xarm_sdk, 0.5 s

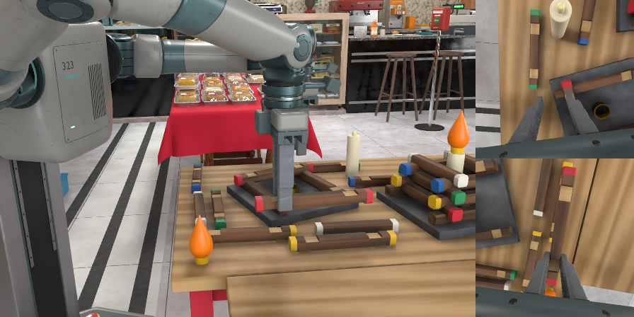R 616 -184 902, 0 0 -100, 40 -92 0, 21. L 583 193 888, 0 0 -100, 55 -83 0, 46. Base. Camera 746 -917 1213, -26 92 -30, 96 27 -2
right.set_servo_cartesian([616.3, -183.6, 902.3, 179.9, 0.0, 23.4])
right.set_gripper_position(141)
left.set_servo_cartesian([583.2, 192.9, 888.0, 179.9, 0.3, 33.5])
left.set_gripper_position(306)
base.move(0.0, 0.0, 0.0)

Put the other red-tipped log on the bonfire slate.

right.set_servo_cartesian([597.6, -65.3, 892.2, 180.0, 0.1, 36.5])
right.set_gripper_position(3)
left.set_servo_cartesian([639.3, 303.6, 870.9, 180.0, -0.1, 23.3])
base.move(0.0, -0.2, 0.0)
